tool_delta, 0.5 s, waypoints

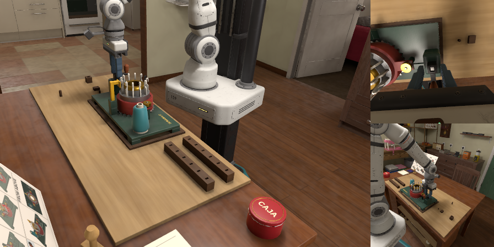R -232 402 1068, 1 100 0, -56 0 83, 36. Camera 527, 3 49 87, 100 -5 0

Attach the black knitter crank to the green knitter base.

R485532404500500500545
